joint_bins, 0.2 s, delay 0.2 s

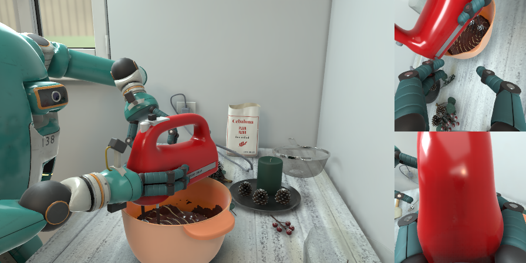R joints -4 58 -11 134 -134 6 -88, 412 -187 956, 76 64 -7, 64 -77 1, 70, tips 0 -43 146, 12 43 147, -12 45 147. L joints 74 48 -60 131 -126 64 -96, 397 -41 957, 33 -60 -73, -88 9 -47, 60, tips 0 40 146, 12 -38 146, -12 -38 147. Torso joints 462. Base. Camera 388 -770 1195, 14 95 -27, 99 -15 0

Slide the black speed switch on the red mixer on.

137 138 123 118 133 119 132 112 128 128 128 128 128 128 128 128 128 128 128 128 128 128 128 128 122 128 128 128 128 128 128 128 128 128 128 128 128 128
